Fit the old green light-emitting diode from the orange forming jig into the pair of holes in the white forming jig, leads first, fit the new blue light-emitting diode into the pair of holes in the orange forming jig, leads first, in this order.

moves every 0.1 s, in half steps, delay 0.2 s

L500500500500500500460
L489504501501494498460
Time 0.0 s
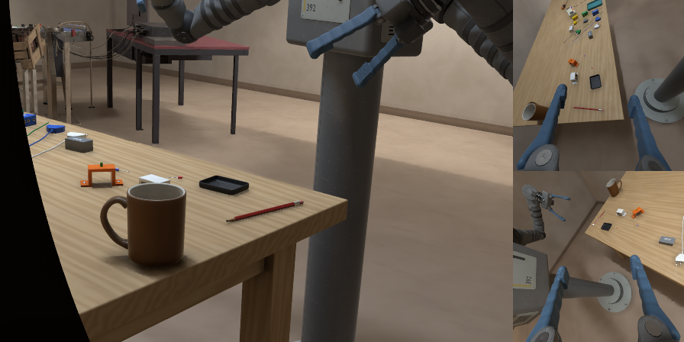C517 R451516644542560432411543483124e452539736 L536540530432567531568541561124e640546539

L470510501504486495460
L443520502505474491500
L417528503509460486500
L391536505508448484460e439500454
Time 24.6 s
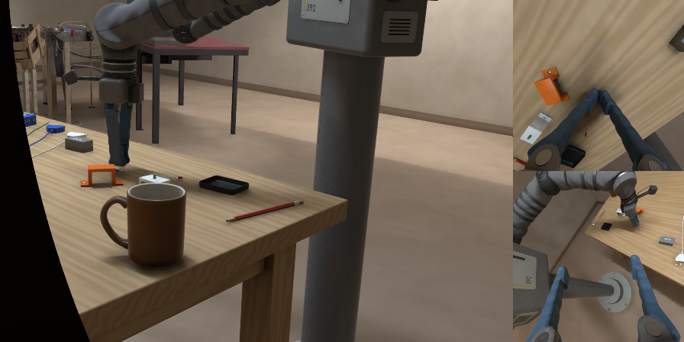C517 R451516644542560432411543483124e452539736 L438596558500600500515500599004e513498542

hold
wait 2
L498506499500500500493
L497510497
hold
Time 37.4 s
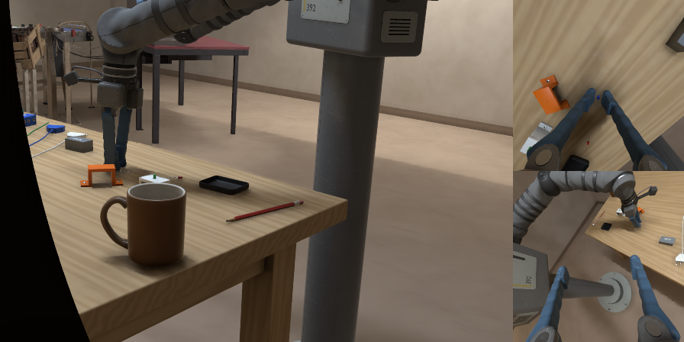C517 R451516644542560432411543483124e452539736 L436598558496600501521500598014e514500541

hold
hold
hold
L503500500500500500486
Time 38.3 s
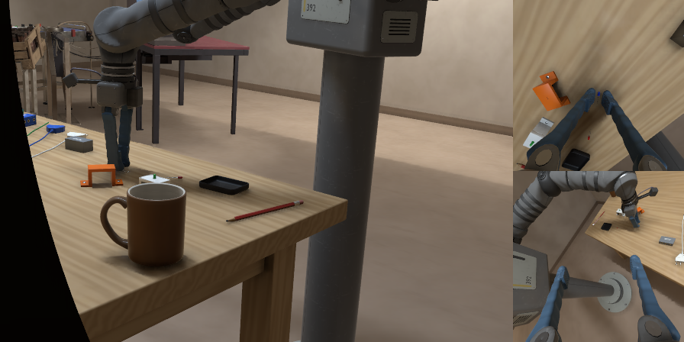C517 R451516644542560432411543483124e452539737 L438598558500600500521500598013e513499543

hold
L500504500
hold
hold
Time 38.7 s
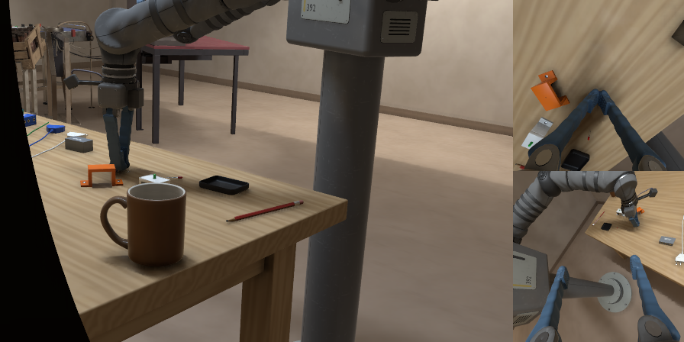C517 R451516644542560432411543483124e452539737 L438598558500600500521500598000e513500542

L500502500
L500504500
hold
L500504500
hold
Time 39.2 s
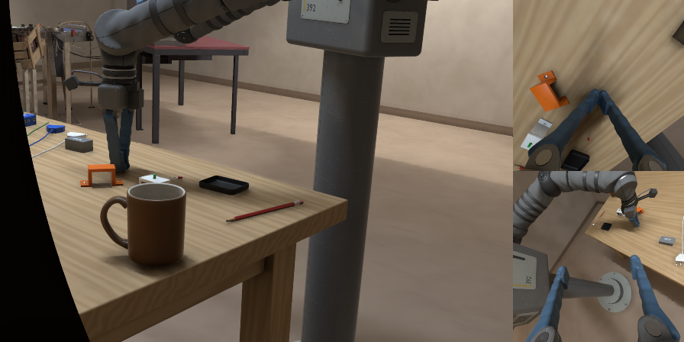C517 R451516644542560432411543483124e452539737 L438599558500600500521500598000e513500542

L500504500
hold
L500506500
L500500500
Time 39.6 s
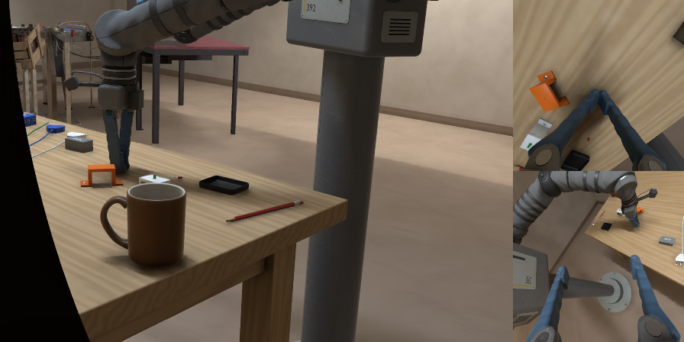C517 R451516644542560432411543483124e452539737 L438599558500600500521500598000e513500542

hold
hold
hold
hold
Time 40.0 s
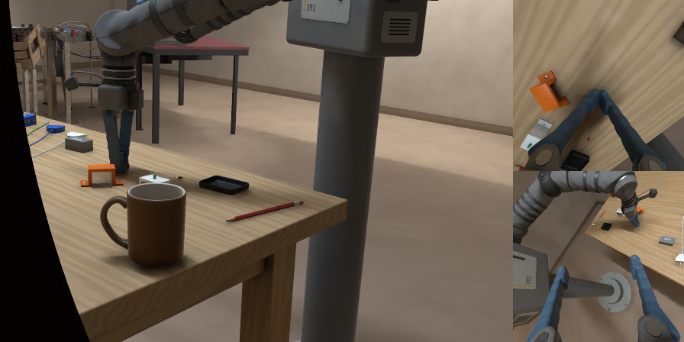C517 R451516644542560432411543483124e452539737 L438599558500600500521500598000e513500542

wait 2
L500502500
hold
L500504500
L500504503
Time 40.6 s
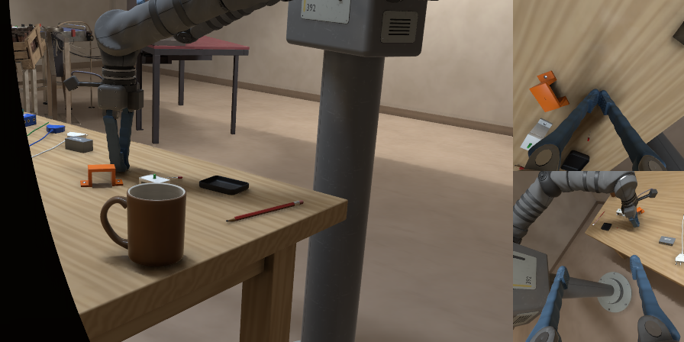C517 R451516644542560432411543483124e452539737 L438599558500600500521500598000e513500542

L500504506500508500500
L501504511500516500500
L502504520500528500500
L504504527500536500500
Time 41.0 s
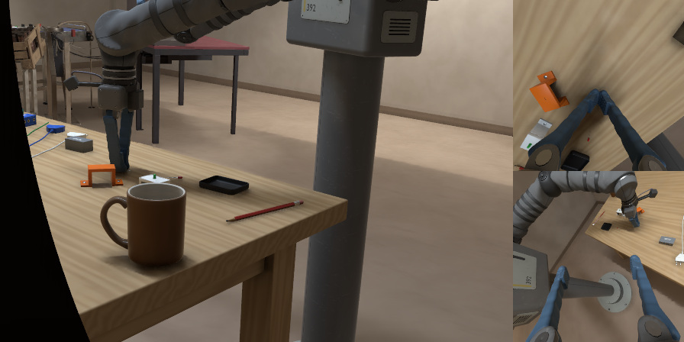C517 R451516644542560432411543483124e452539736 L438599558500600500521500598000e513500542

L504502529500542500500
L506504534500546500500
L506504534501550498500
L506504534501550498500
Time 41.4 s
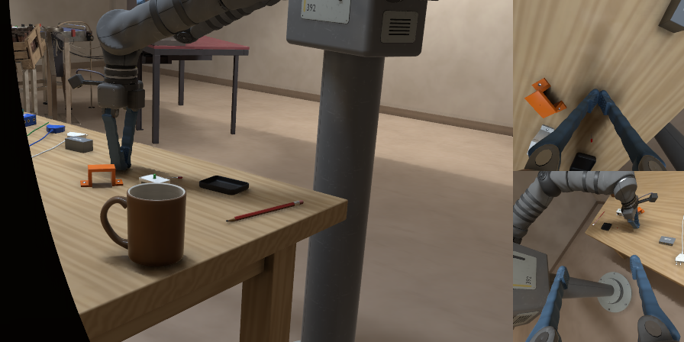C517 R451516644542560432411543483124e452539737 L438599561500600500537500593000e513500543

L506504536501550498500
L508504538500550500500
L512506539500550500500
L518506541500546500500
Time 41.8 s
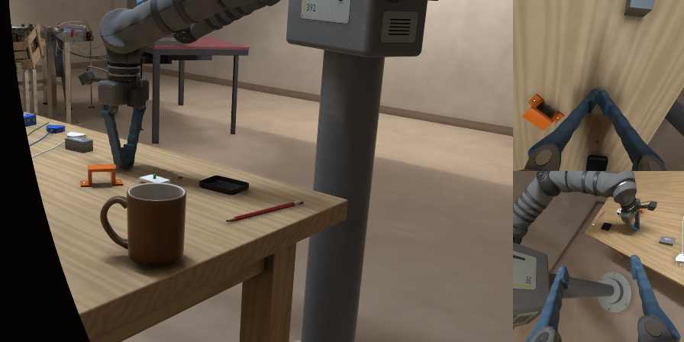C517 R451516644542560432411543483124e452539736 L439598566500600500560500580000e512499544

L525506545501542498500
L532504545500536500500
L537500546500530500500
L540500546500524500500
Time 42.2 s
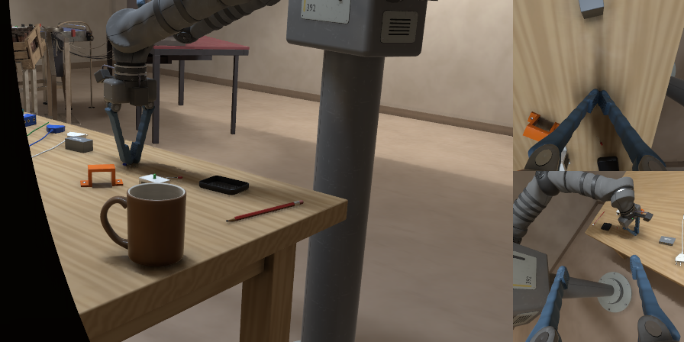C517 R451516644542560432411543483124e452539737 L441599573500600500579500562000e511498545

L540502546501522498500
L541504545501522498500
L542506546501522498500
L542506546500522500500
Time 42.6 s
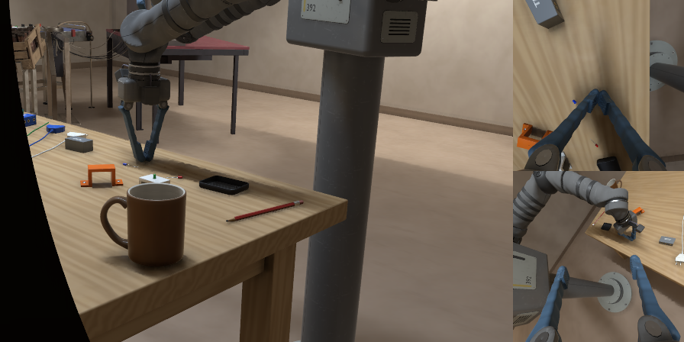C517 R451516644542560432411543483124e452539737 L447599580500600500587500549000e512495544

L542508546500522500500
L542508546501522498500
L541508545501520498500
L535508540501516498500
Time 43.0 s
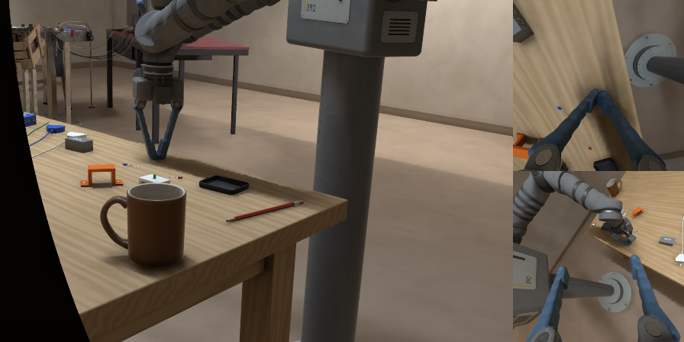C517 R451516644542560432411543483124e452539736 L453600587499600500592501538000e512494543

L525508529
hold
hold
hold
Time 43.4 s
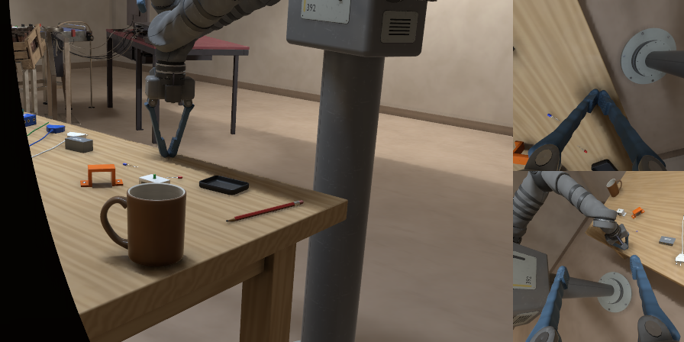C517 R451516644542560432411543483124e452539737 L458600592499600499596502529000e512492544

hold
L505506504
hold
L500500500500500500514
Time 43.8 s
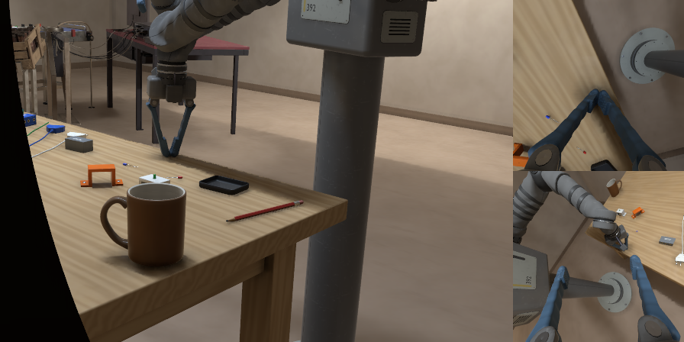C517 R451516644542560432411543483124e452539737 L459600593499600500596501529000e512493544

L500486500501498498500
L500472500500496497500
L494466492500482497500
L484474482500464497500
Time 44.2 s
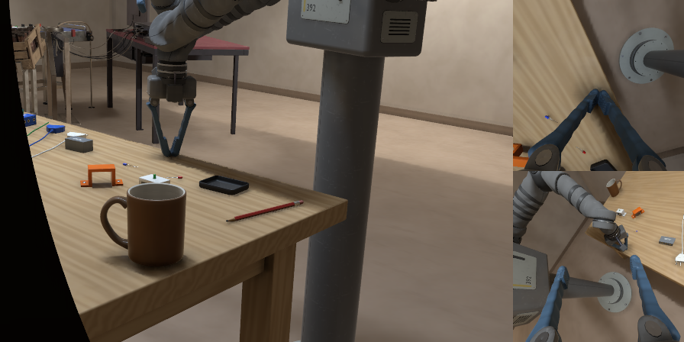C517 R451516644542560432411543483124e452539737 L459599593500600500596500529006e512492544

L476486472500446497500
L471494466501434496500
L470498462500430494500
L468498460500428494500
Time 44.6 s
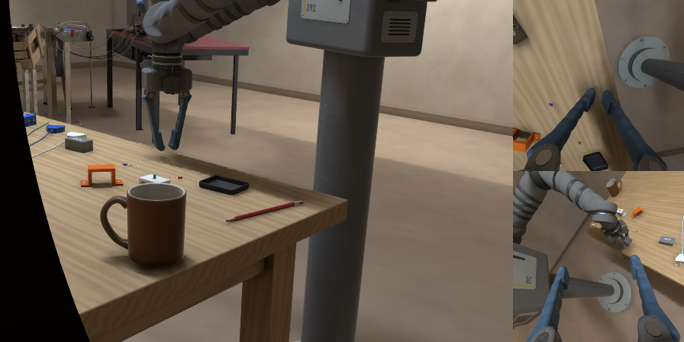C517 R451516644542560432411543483124e452539737 L457595590501600500588499547014e512490543

L468498460498428496500
L468498463498428496500
L468498463498428496500
L467498462497428495500
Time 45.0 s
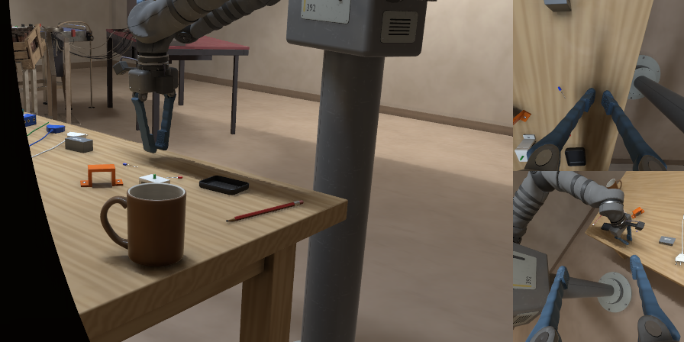C517 R451516644542560432411543483124e452539737 L452595584504600501564497577014e512493543

L468498460497428495500
L468498460497430495500
L468500463497430495500
L468500463494430495500
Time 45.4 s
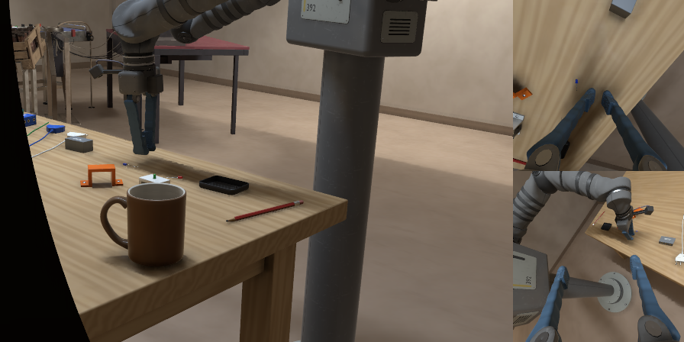C517 R451516644542560432411543483124e452539737 L447594578507600502528496596014e511495544

L470500464494432495500
L473500467494438495500
L479508475497452497500
L487520484497470497500
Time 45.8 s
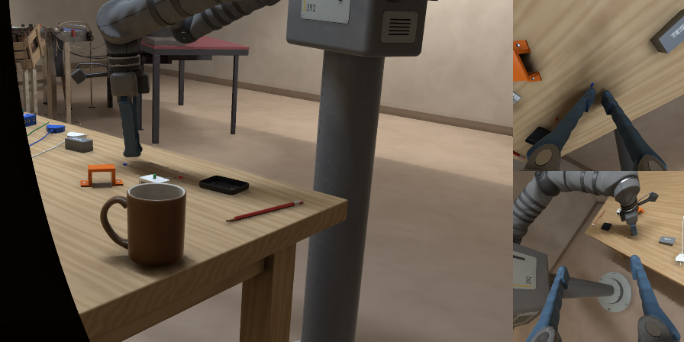C517 R451516644542560432411543483124e452539737 L442594572509600502490498600014e510498547

L492522491498484499500
hold
hold
hold
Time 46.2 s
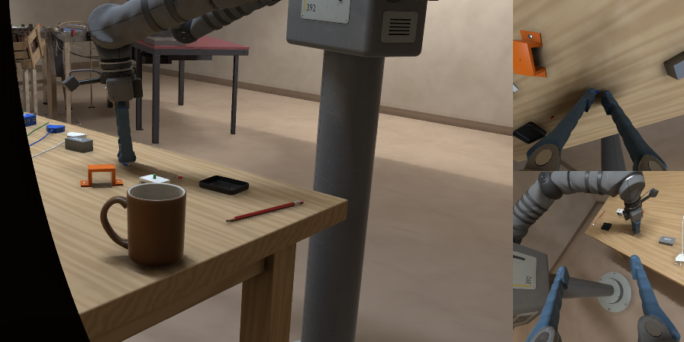C517 R451516644542560432411543483124e452539737 L439597570511599503473500596014e508501550

hold
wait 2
L501500498500508500500
L500500497500518503500
L500500497500532503500
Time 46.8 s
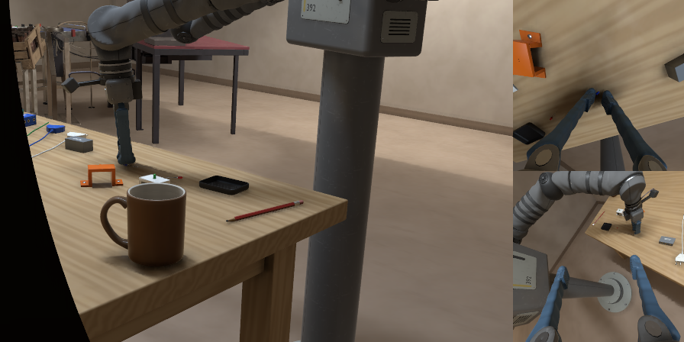C517 R451516644542560432411543483124e452539737 L439597570510599503473500596014e508501550

L500500497500544503500
L500502500500554503500
L500502500500560503500
L500500497500558503500
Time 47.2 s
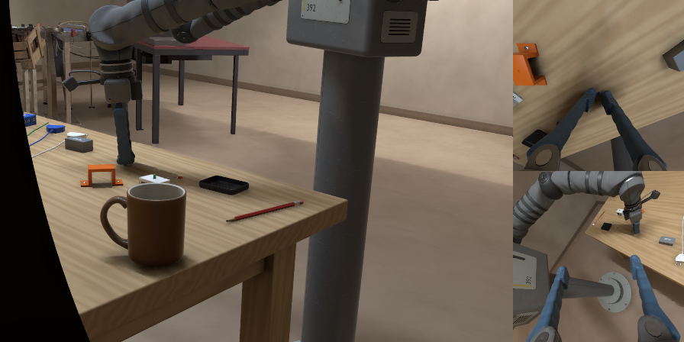C517 R451516644542560432411543483124e452539737 L439597569509600501490500599014e508501550

L500500497500552503500
L500500497500542503500
L500500500500532503500
hold
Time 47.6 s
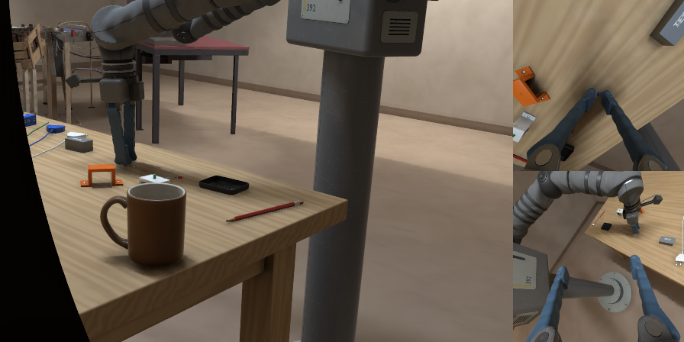C517 R451516644542560432411543483124e452539737 L439597569508600499521500598014e508500550

hold
hold
hold
hold
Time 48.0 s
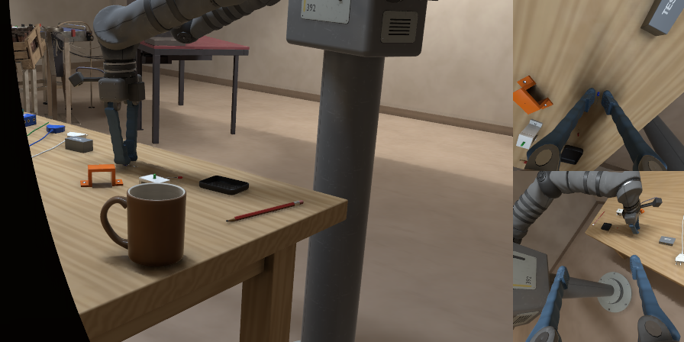C517 R451516644542560432411543483124e452539737 L439597569507600498531500595014e509499549

L501504498502500504494
L503506497504498508500
L503506497504496511500
L504504498504496511500
L502504501
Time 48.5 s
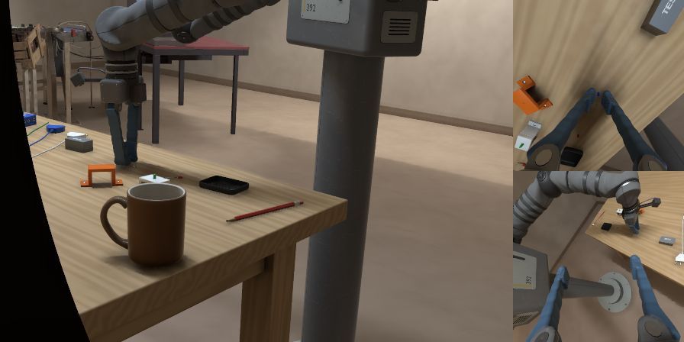C517 R451516644542560432411543483124e452539737 L440598568504600499531500595008e509499548

L500506500
L500508500
L500508500
L501506498
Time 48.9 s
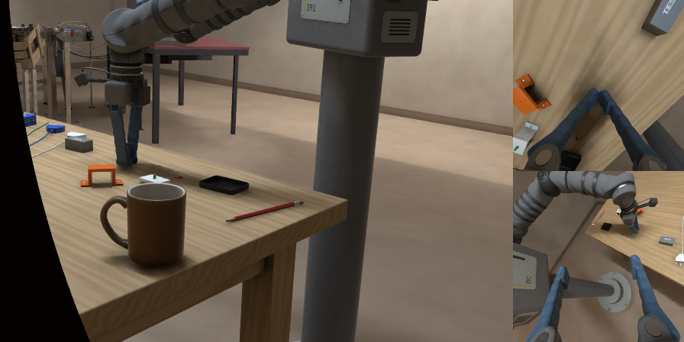C517 R451516644542560432411543483124e452539737 L440599569500600500530500596006e512499544

hold
L500502500
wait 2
L502502507500504500500
L505502512500508500500
L507502519500510500500
L509502523500512500500
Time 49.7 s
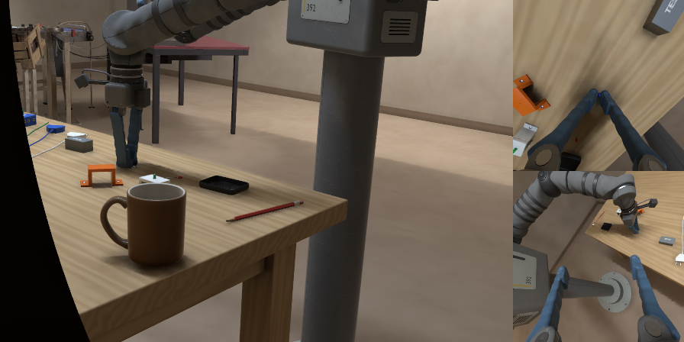C517 R451516644542560432411543483124e452539737 L440600568500600500530500595006e512500544

L509502526500514500500
L511502530500516500500
L513502532500518500500
L516502534500520500500
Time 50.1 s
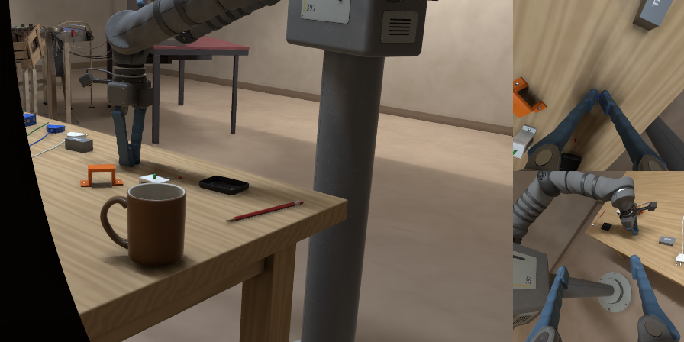C517 R451516644542560432411543483124e452539737 L441600571500600500536500593006e512499544

L516502534500520500500
L517502533501518498500
L514502527500516500500
L514502524501514498500
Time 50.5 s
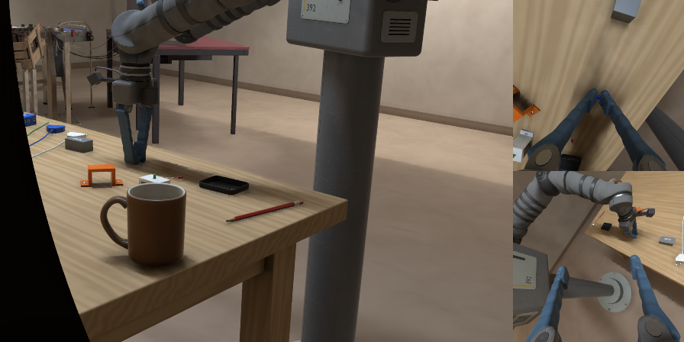C517 R451516644542560432411543483124e452539737 L443599576500600500545500589006e511498544

L513502522500514500500
L511502517500512500500
L508502515
hold
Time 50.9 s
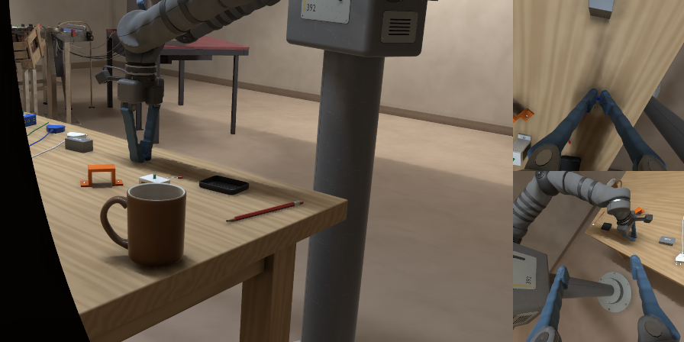C517 R451516644542560432411543483124e452539737 L445599580500600500552500585006e511498545

hold
hold
L500502500
hold
